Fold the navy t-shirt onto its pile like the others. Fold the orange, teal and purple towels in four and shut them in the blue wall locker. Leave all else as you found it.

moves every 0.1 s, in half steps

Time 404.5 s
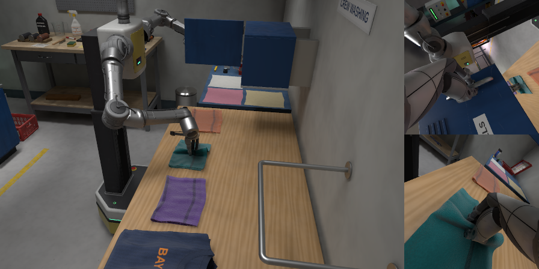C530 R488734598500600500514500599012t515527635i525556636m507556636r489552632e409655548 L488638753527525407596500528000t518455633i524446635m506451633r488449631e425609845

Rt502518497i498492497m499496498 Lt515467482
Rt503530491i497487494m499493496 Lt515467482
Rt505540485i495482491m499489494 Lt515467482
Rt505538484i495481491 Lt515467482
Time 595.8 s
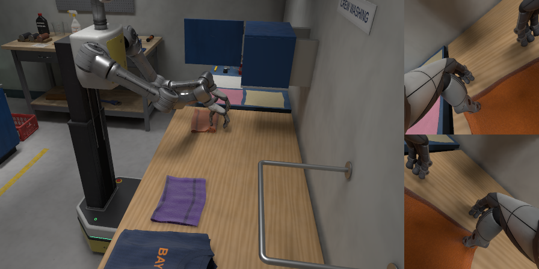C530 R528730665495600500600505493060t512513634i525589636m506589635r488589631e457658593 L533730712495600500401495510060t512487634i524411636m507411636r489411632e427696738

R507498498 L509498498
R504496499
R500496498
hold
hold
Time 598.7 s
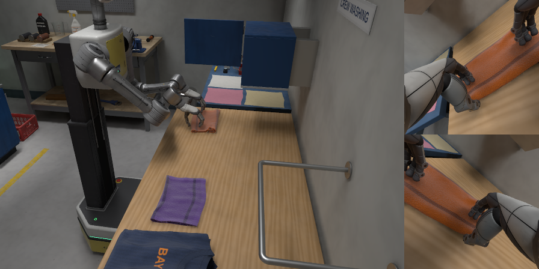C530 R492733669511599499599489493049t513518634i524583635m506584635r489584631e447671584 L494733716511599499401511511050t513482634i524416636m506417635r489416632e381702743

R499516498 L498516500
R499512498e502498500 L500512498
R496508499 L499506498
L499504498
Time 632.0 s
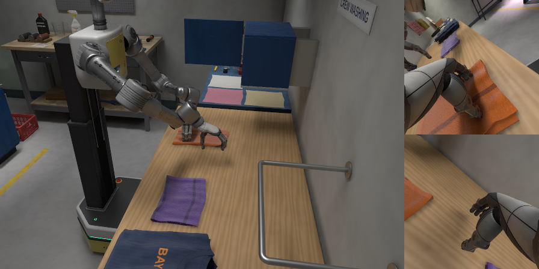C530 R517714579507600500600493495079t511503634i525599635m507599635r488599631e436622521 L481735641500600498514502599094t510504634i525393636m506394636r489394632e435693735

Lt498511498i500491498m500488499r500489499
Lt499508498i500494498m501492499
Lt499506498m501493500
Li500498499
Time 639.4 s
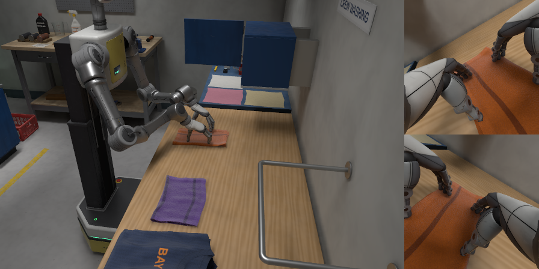C530 R498732624502598519600498496098t509494634i525608635m507608635r488609631e413685548 L502732654498598481402502522099t509507633i525392635m506391635r489391631e412704723

R498516501 L500516502
R498512501 L498512501
R498508500 Lr500499500
Rm500501500
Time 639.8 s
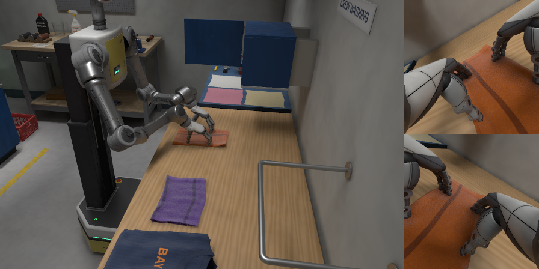C530 R498734624503598519600498496098t509494634i525608635m507608635r488609631e412686549 L502734654498598481402502522099t509506633i525392635m506391635r489391631e411704723

hold
L500504500m500501500
Rt500502500i500498500m500498500r500498500 Lt500497500i500503500m500502500r500502500
Rt501505500i500495500m500495500r500495500 Lt501494500i500506500m500505500r500505500
Rt501506500i500495500r500495500 Li500506500m500506500r500505500
Rt501507501i500495500m500494501r500495500 Lt501492501i500506500r500506500
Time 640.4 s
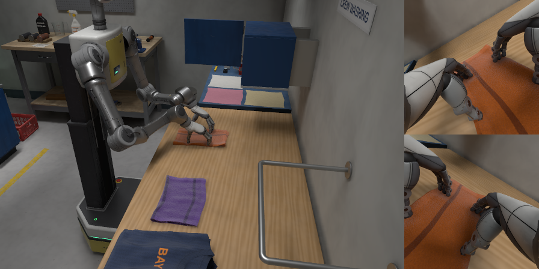C530 R498735624503598519600498496093t510495633i525604635m507606635r488605631e412686549 L503735654498598481402502522092t510503633i524397635m507394635r489394631e412704723

Rt501508501i500495500m500494501r500494500 Lt501492500i500506500m500506500r500506500
Ri500495500r500494500 Li500506500m500506500r500506500
Ri500495500m500495500r500494500 Lt501493500i500506500m500506500r500506500
Rt501506500i500495500m499495500r500494500 Lt501493501i500506501m500506501r500506501
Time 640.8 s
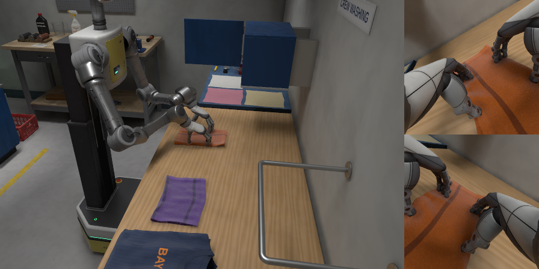C530 R498734624503598519600498496085t510500634i525598635m507603635r488598631e412686549 L502734654498598481402502522079t511497633i524405635m507399635r489400631e412704723

Ri500495500m499495500r500494500 Lt501493501i500506501m500506501r500506501
Rt501506500i500495500m499494500r500495500 Li500505500m500506501r500506500
Rt501506500i500495500r500495500 Lm500505500
Rt501507500i500495500m500495500r500495500 Li500504500m500505500r500505500
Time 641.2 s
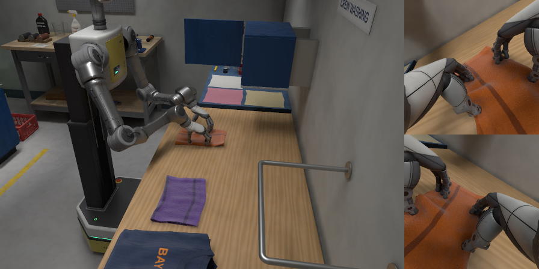C530 R498735624503598519600498496076t511504633i525592635m507599635r488592631e412686549 L503734654498598481402502522070t511494634i524411636m507405635r489406631e412704723

Rt501507501i500495500m500494501r500495500 Lt501496500i500505500m500505500r500505500
Rt501507501i500495500r500495500 Lm500505500r500505500
Ri500495500m500495500r500495500 Lt501495500i500505500m500505500r500505500
Ri500495500m500495500r500495500 Lt501495500i500505500m500505500r500505500
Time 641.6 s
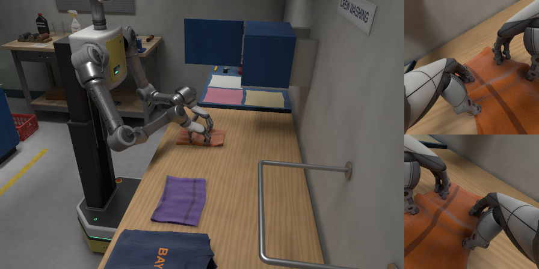C530 R498734624503598519600498496066t512509634i525586635m507596635r488586631e412686549 L503734654498598481402502522063t512492634i524416636m507409635r489410631e412704723

Ri500495500m499495500r500495500 Lt501495500i500505500m499505500r500505500
Rt501504500i500495500m499495501r500495500 Lt501495500i500506500m499505500r500505500
Ri500495500m499495501r500495500 Lt501494500i500506500m500505500r499505500
Rt501504500i500495500m500495500r500495500 Lt501494500i500506500m500505500r499505500
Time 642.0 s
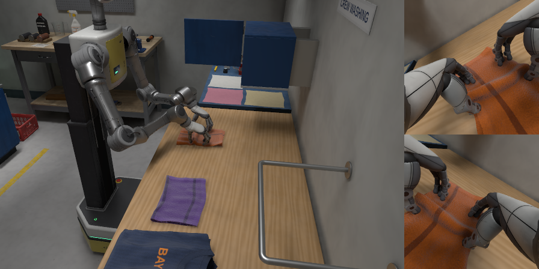C530 R498734624503598519600498496060t512510634i525581635m507592635r489580631e412686549 L503734654498598481402502522054t512489634i524423636m507414635r489415631e412704723

Rt501505500i500495500m500495500r500495500 Lt501494500i500506500m500505500r500505500
Rt501505500i500495500m500495500r500495500 Lt501494500i500506500m500505500r500505500
Rt501506500i500495500m499495500r500495500 Lt501494500i500506499m500505500r500505500
Rt501506500i500494500m499495500r500495500 Li500506499m500505500r500505500
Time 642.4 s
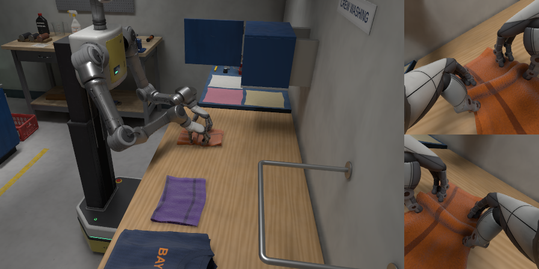C530 R498734624503598519600498496052t512513634i525576636m507587635r489574631e412686549 L503734654498598481402502522043t513484634i524430636m507419635r489420631e412704723

Rt501506500i500494500m499495500r500495500 Lt501495500i500505500m500505500r500505500
Rt501506500i500494500m500496500r500495500 Lt501495500i500504500m500505500r500505500
Rt501506500i500494499m500496500r500495500 Lt501494500i500504500m499505500r500505500
Rt501506500i500493499m500496500r500495500 Li500505500m499505500r500505500
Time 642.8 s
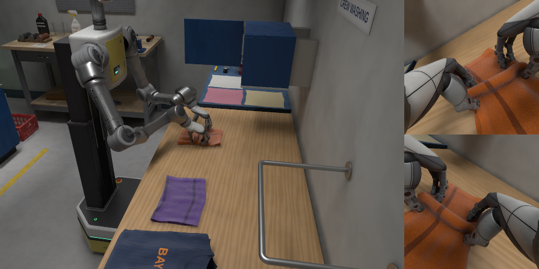C530 R498734624503598519600498496042t513517634i525569636m507583635r489569632e412686549 L503734654498598481402503522035t513481634i525436635m507424635r489425631e412704723

Rt501506500i500494500m499496501r500494500 Lt501494500i500505500m500505500r500505500
Rt501506500m499496500r500494500 Lt501494500i500505500m500505500r500505500
Rt501506500i500495500m499496500r500494500 Lt501494500i500506500m500505500r500505500
Rt501507500i500494500m500495500r500493499 Lt501493500i500506500m500505500r500505500
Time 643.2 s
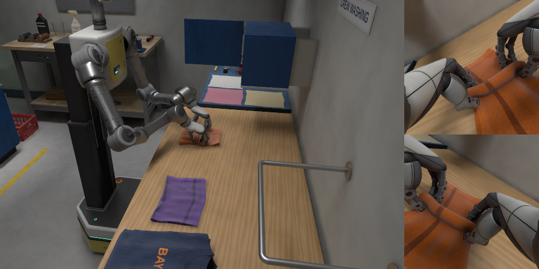C530 R498734624503598519600498496033t514522634i525563636m507579635r489563632e412686549 L503734654498598481402503522027t514478634i525441636m507429635r489430632e412704723

Rt501507500i500494500r500493499 Lt501493500i500507499m500505500r500506500
Rt501507500i499493500m500496501r500493499 Lt501492500i500507498m500505500r500506500
Rt501508500i499492499m500496501r500494499 Lt500497500m500506500r500506499
Rt501503499i499492498m500495500r500494499 Lm500506500r500507499
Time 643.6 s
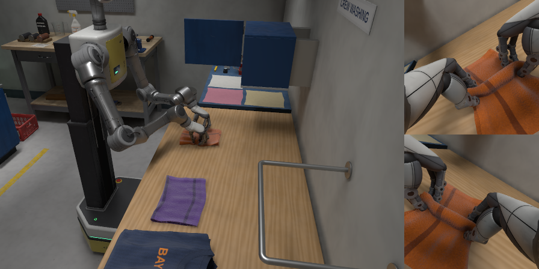C530 R499734624503598519600498496024t514525635i525557637m507574636r489557632e412686549 L503734654498598481402503522020t514476635i526447635m507433636r489434632e412704723

Rm500494500r500494499 Lm499506499r499507499
Rm499494500 Lm499506499
Rm499495500 Lm500506499r500506500
Rm499494500 Lr500506500
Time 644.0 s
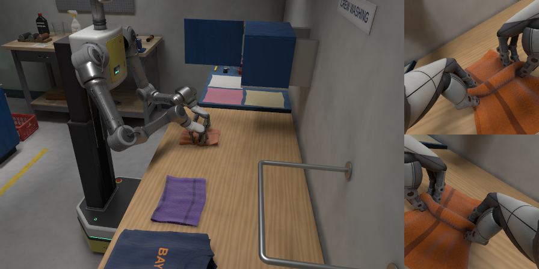C530 R499734624503598519600498496022t514523634i525554636m507569636r488553632e413686549 L503734654498598481402503522017t514476635i526447635m507438636r488440632e412704723

Rm500494500 Li499500500m500506500r500506499
Rt501506500i499498500m500499500r500502500 Lm500506500r500503499
Rt502519497i498492497m500496498 Lm500506499
Rt503531491i496484493m499492496r500501500 Lt502487498i499503499m499503498r500503499
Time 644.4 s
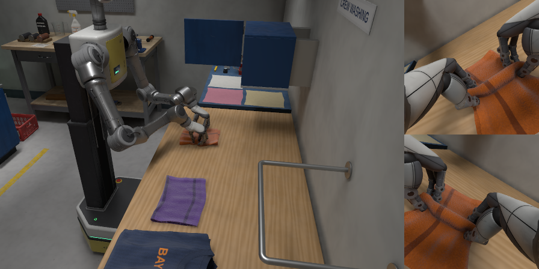C530 R499734624503598519600498496019t514525635i525553635m507568636r488555632e412686549 L503734654498598481402503522016t514476635i525447635m507442637r489442632e412704723

Rt505539486i494480490m499489495r500498500 Lt503474494i497510496m499507496r500504498
Rt504537486 Lt504462488i496517493m499510495r500505498
Rt504536486m500494498 Lt505462485i495519491m499512494r500505498
Rt504535487r501493497 Lt504463485i496520490
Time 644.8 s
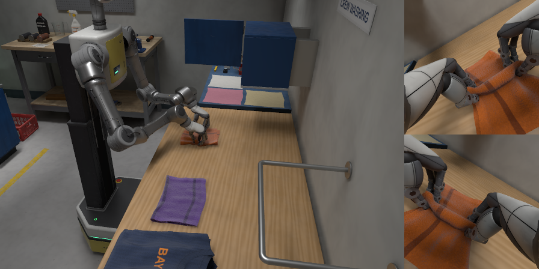C530 R498734624503598519600498496010t515530634i525552635m506561633r488555633e412686549 L503734654498598481402503522008t515470634i524447635m507443636r489445631e412704723

Rt504536486m500493498 Lt504463485m499512494
R499506498500500500500t504537486 Lt504463485
Rt504537486m499493498r500493497 Lt504463485i494520490m499513494
Rt504537486 Lt504463485
Rt504537486m499493498 Lt505463485
Rt504537485m500492497 Lt505462485m499514494r500503499
Rt504537485 Lt505462485
Rt504537486 Lt505462485
Rt504537485 Lt505462485r500503499
Rt504537485 Lt505461485
Rt505537485 Lt505461485
Rt505537485 Lt505461484m500514493r501503499
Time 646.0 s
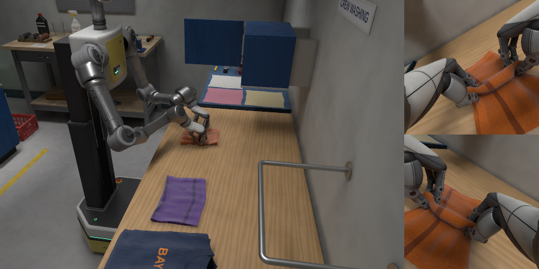C530 R498734624503598519600498496009t515531634i526552635m507560634r489555632e412686549 L503734654498598481402503522007t515469635i526447635m506443636r488447631e412704723

Rt505537485 Lt505461484
Rt505537485 Lt505461484m498515493
Rt505537485 Lt505461484r500503498
Rt505537485 Lt505461484
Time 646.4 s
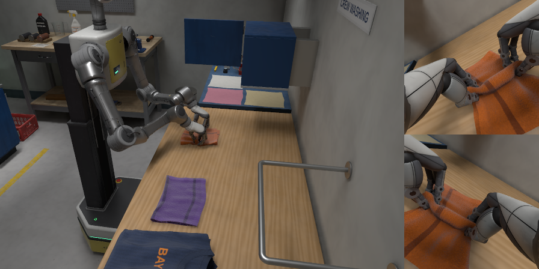C530 R498734624503598519600498496009t515531634i526552635m507560634r489555632e412686549 L502734654498598481402503522007t515469635i527447635m504444636r489448630e412704723

Rt505537485 Lt505461484
Rt505537485 Lt505461484r500501500
Rt505537485 Lt505461484
Rt505537485 Lt505461484
Rt505537485 Lt505461484
Rt505537485 Lt505461484r500501500
Rt505537485 Lt505461484
Rt505537485 Lt505461484
Rt505537485 Lt505461484r500502499
Rt505537485 Lt505461484
Rt505537485 Lt505461484
Rt505537485 Lt505461484
Rt505537485 Lt505461484
Rt505537485 Lt505461484
Rt505537485 Lt505461484
Rt505537485 Lt505461484
Rt505537485 Lt505461484
Rt505537485 Lt505461484
Rt505537485 Lt505461484
Rt505537485 Lt505461484
Rt505537485 Lt505461484
Rt505537485 Lt505461484
Rt505537485 Lt505461484
Rt505537485 Lt505461484
R498502500t505537485 L499504506t505461484
R498500500t505537485 L499502506t505461484
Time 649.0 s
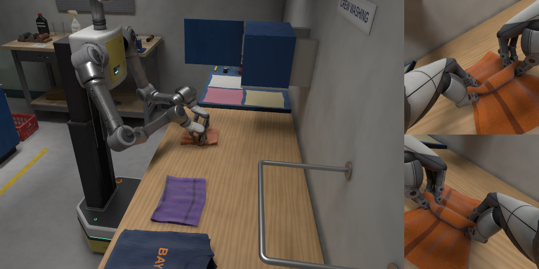C530 R498734624503598519600498496009t515531634i526552635m507559634r489554632e412686549 L502734654498598481402503522007t515469635i527447635m502445636r489450630e412704723

R498496500t505537485e505494495 L499498506t505461484
R499490498t505537485 L499492504t505461484
R498486500t505537485 L499488504t505461484
R498482500t505537485 L497484503t505461484
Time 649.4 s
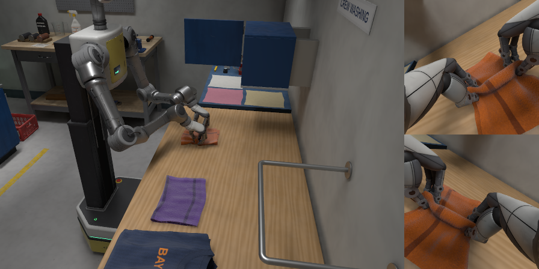C530 R498733624503598519600498496008t515531634i526552635m507558633r489554632e413685548 L503733654498598481402502522007t515469635i527447635m502445637r489450630e412704723

R498482500500500498500t505537485 L498484501t505461484
R498484500t505537485 L498484501499500498500t505461484
R498480500499500496500t505537485 L498478501499500496500t505461484
R498472500500500494500t505537485 L498472501500500494500t505461484
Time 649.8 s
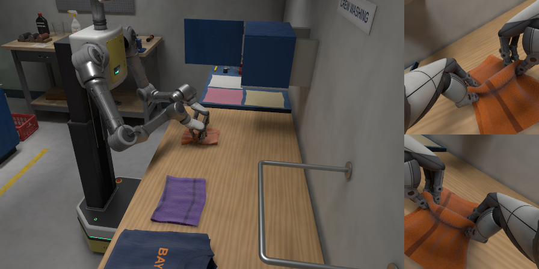C530 R498729624504598519600496496008t515531634i526552635m507558633r489554632e413685548 L502729654500598480402504522007t515469635i527447635m502445637r489450630e412704723

R498464500500500492500t504537485 L500464502498500493500t505461484
R500456500500500492500t504537485 L500458502498500491500t505461484
R500452500500498492500t504537485e509488488 L501454502498500491500t505461484
R502450499499498489500t504537485e509486488 L502450500498500491500t505461484
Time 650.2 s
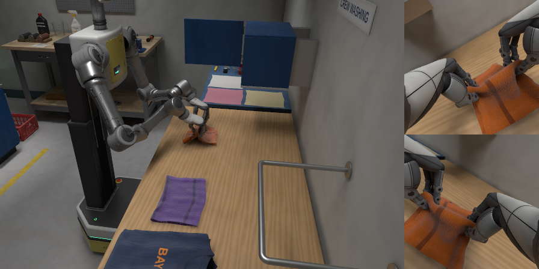C530 R499720624510598519599491496008t515531634i526553635m507558633r489555632e413684546 L503720654506598479403510521007t515469635i527447635m502445637r489450630e412704724

R502450499499500489500t504537485e508488492 L502448500497500487500t505461484
R504448501499500487500t504537485e508490494 L503448503496500483500t505461484
R507446504500498485500t504537485 L507448506495502480500t505461484
R511444505500498485500t504537486m499493497 L511444507496502476500t505461484
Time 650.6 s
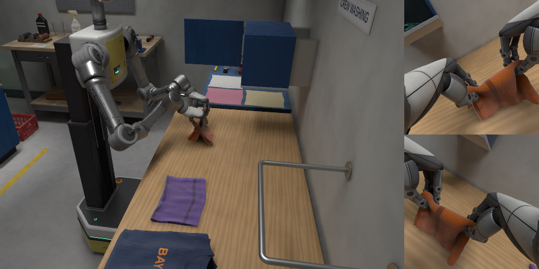C530 R501709624519596518598481496008t515532634i526553636m507559634r489555632e415682545 L505709654517596476405522522006t515468635i527447635m502444637r489450630e412704725

R517442506500498485500t504536486 L516442510494502474500t505462484
R523440508500498484500t504536486 L520442511494502474500t505462484e506496518
R523444508500498484500t504536486 L522446512494500476500t505462484e510496517
R521450507499498487500t504536486 L520452511495500478500t505462484e509496513
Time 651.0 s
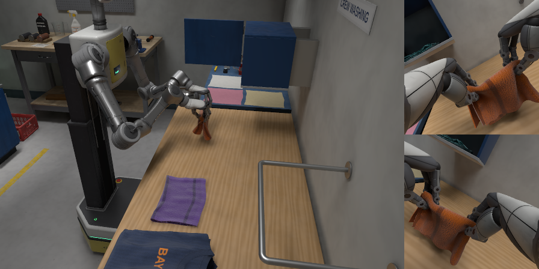C530 R506697625530594519595470497008t516533634i526554636m506559634r489555633e419680545 L510697656534590472411540521006t516468635i527447636m502444637r489450630e413703728

R515462506500498492500t504536485 L514464510498500485500t505462484e507496506
R507476504500500494500t504536485m499492496 L509476506498500491500t505462484
R501490502t504536485 Lt505462484
Rt504536485 Lt505462484
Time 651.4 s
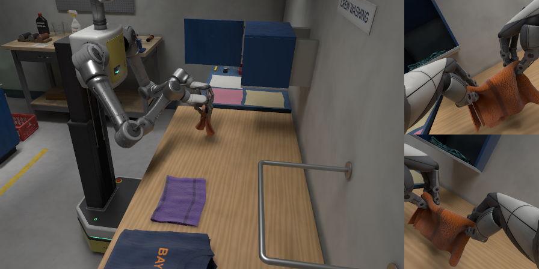C530 R508692626534592518594466497007t516533634i526554636m506559634r489555633e421679546 L512691657540587471414547521006t516467634i527446636m502444637r489450630e414703729

Rt504536485 L500500502t505462484
Rt504536485 Lt505462484
Rt504536485 Lt505462484
R498498500t504536485 L498498501t505462484
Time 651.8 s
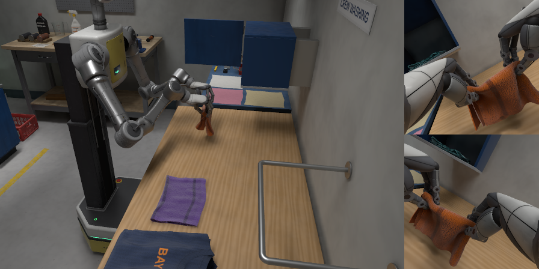C530 R508692626534592518594466497007t516533634i526554636m506559634r489555633e421679546 L513692657540587471414547520006t516467634i527446636m502444637r489450630e414703729

Rt504536485 Lt505462484
Rt504536485 Lt505462484
Rt504536485 Lt505462484
Rt504536485 Lt505462484
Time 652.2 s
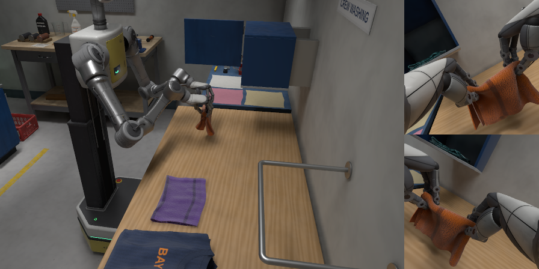C530 R509692626534592518594466497007t516533634i526554636m506559634r489555633e421679546 L513691657540587471414547520006t516467634i527446636m502444637r489450630e414703729

Rt504536485 Lt505462484
Rt504536485 Lt505462484
Rt504536485 Lt505462484
Rt504536485 Lt505462484
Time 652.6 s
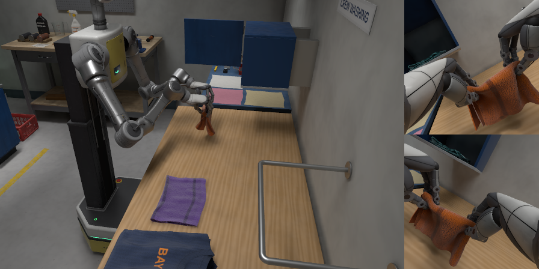C530 R509692626534592518594466497007t516533634i526554636m506559634r489555633e421679546 L513691657540587471414547520006t516467634i527446636m502444637r489450630e414703729

Rt504536485 Lt505462484
Rt504536485 Lt505462484
Rt504536485 Lt505462484
Rt504536485 Lt505462484
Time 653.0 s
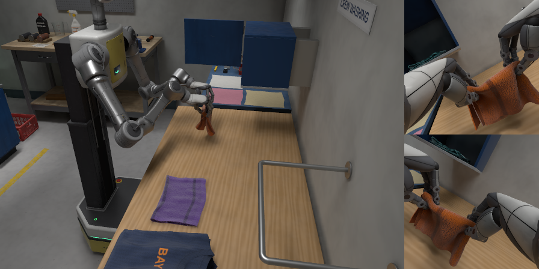C530 R509692626534592518594466497007t516533634i526554636m506559634r489555633e421679546 L513692657540587471414547520006t516467634i527446636m502444637r489450630e414703729

Rt504536485 Lt505462484
Rt504536485 Lt505462484
Rt504536485 Lt505462484
Rt504536485 Lt505462484
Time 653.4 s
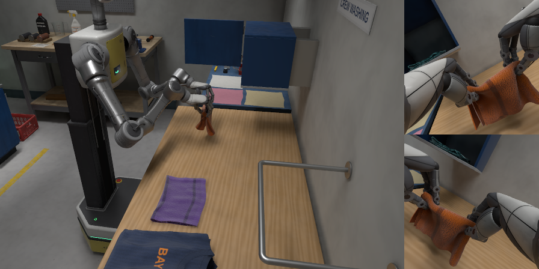C530 R509692626534592518594466497007t516533634i526554636m506559634r489555633e421679546 L513692657540587471414547520006t516467634i527446636m502444637r489450630e414703729

Rt504536485 Lt505462484
Rt504536485 Lt505462484
Rt504536485 Lt505462484e493504488
Rt504536485 Lt505462484e480512464
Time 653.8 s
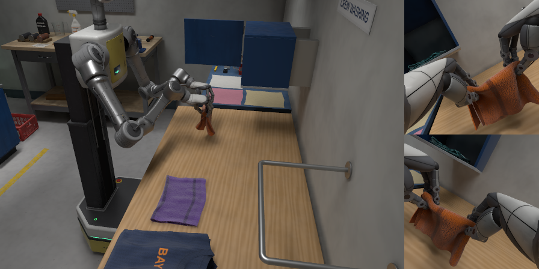C530 R509692626534592518594466497007t516533634i526554636m506559634r489555633e421679546 L513692657540587471414547521006t516467634i527446636m502444637r489450630e413703728

Rt504536485 Lt505462484e470516445
Rt504536485 Lt505462484e471514441
Rt504536485 Lt505462484e481508460
Rt504536485 L498498501500500498500t505462484
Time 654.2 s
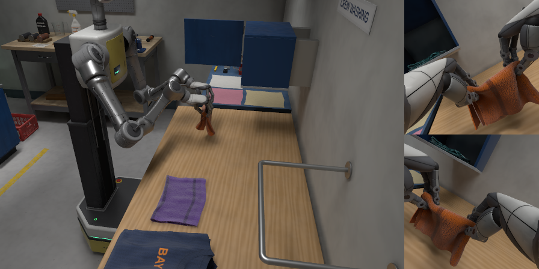C530 R508692626534592518594466497007t516533634i526554636m506559634r489555633e421679546 L513692657540587471414547521006t516467634i527446636m502444637r489450630e408705717

Rt504536485 Lt505462484
Rt504536485 Lt505462484
Rt504536485 Lt505462484
Rt504536485 Lt505462484
Rt504536485 Lt505462484
Rt504536485 Lt505462484
Rt504536485 Lt505462484
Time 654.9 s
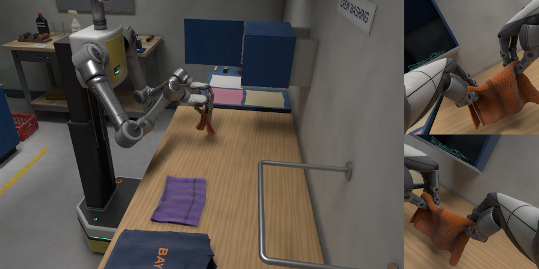C530 R509692626534592518594466497007t516533634i526554636m506559634r489555633e421679546 L513692657541587471414547521006t516467634i527446636m502444637r489450630e407706717

Rt504536485 Lt505462484 B503499500
Rt504536485 Lt505462484 B514497500
Rt504536485 Lt505462484 B527493500
Rt504536485 Lt505462484 B537491500
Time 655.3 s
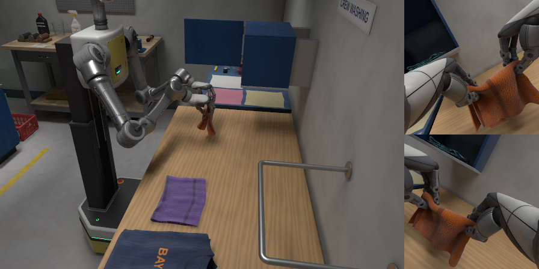C530 R513691625534592518594466497007t516533634i526554636m506559634r489555633e427679544 L517691655541586471414548521006t516467634i527446636m502444637r489450630e413706715

Rt504536485 Lt505462484 B539490500
Rt504536485 Lt505462484 B534492500
Rt504536485 Lt505462484 B523494500
Rt504536485 Lt505462484
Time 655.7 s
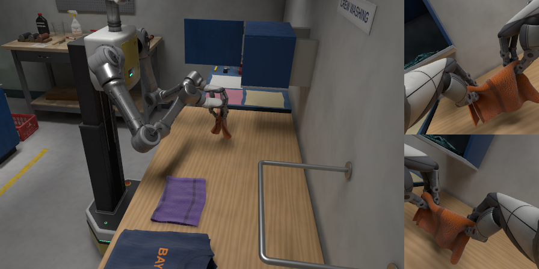C530 R529693618533593518594467497007t516533634i526554636m506559634r489555633e440679538 L533692649540587471414546521006t516467634i527446636m502444637r489450630e426706709

Rt504536485 Lt505462484
Rt504536485 Lt505462484
Rt504536485 Lt505462484
Rt504536485 Lt505462484
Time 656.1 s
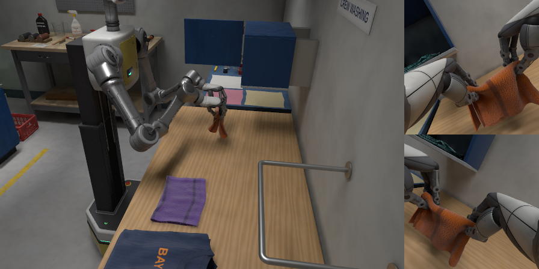C530 R526691619534592518594466497007t516533634i526554636m506559634r489555633e440679538 L530691649541586471414547521006t516467634i527446636m502444637r489450630e426706709

Rt504536485 Lt505462484
Rt504536485 Lt505462484
Rt504536485 L495496503t505462484
Rt504536485 Lt505462484
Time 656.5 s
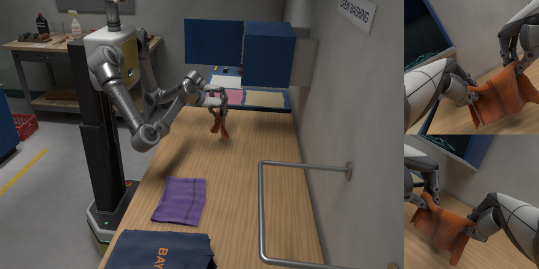C530 R527692618534592518594466497007t516533634i526554636m506559634r489555633e440679538 L532692649540587471414547521006t516467634i527446636m502444637r489450630e426706709

Rt504536485 Lt505462484
Rt504536485 Lt505462484
R500498500t504536485 Lt505462484
Rt504536485 Lt505462484
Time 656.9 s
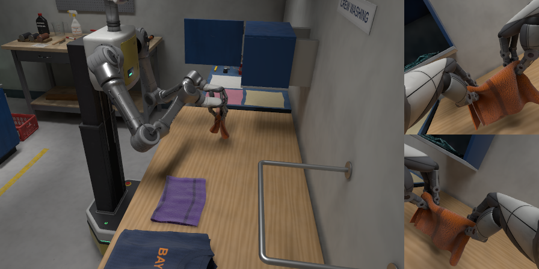C530 R527692618534592518594466497007t516533634i526555636m506559634r489555633e440679538 L532692649540587471414547521006t516467634i527446636m502444637r489450630e426706709

Rt504536485 Lt505462484
Rt504536485 Lt505462484
Rt504536485 Lt505462484
Rt504536485 Lt505462484
